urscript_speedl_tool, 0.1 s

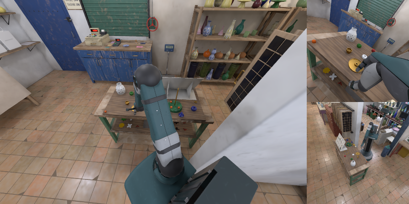R -164 717 573, -26 97 -2, -9 -1 100, 21, tips 15 22 125, 16 72 125, 6 43 74. Base. Head -37 46. Camera 854, 0 72 69, 100 0 0

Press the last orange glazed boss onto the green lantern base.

speedl(in_tool([0.039, 0.013, -0.068, 0.00, 0.00, 0.00]), a=5)
rq_move(201)
set_thumb([0.000, 0.000, 0.000])
set_index([0.000, 0.000, 0.000])
set_middle([0.000, 0.000, 0.000])
set_base([0.000, 0.000, 0.00])
set_head([0.00, 0.00])
